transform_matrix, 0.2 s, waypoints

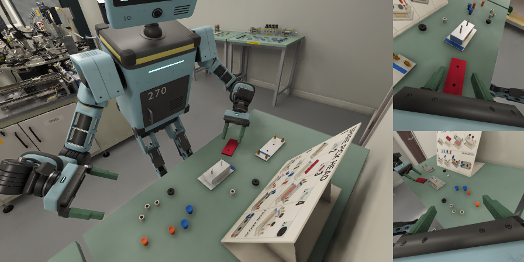R 410 -406 1011, 52 70 -49, 80 -60 0, 110. L 404 110 894, 28 -71 -65, -93 -37 0, 62. Base. Camera 815 -382 1424, -64 48 -60, 64 76 -9
right matrix: 0.296 0.798 0.525 0.410 0.392 -0.602 0.695 -0.406 0.871 0.000 -0.491 1.011; gripper: 0.110
left matrix: 0.242 -0.929 0.280 0.404 -0.604 -0.370 -0.706 0.110 0.759 0.001 -0.651 0.894; gripper: 0.062
base: 0.000 0.000 0.000

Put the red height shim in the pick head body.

left matrix: 0.226 -0.938 0.262 0.411 -0.610 -0.346 -0.713 0.102 0.759 0.001 -0.651 0.869
base: 0.001 -0.001 0.000
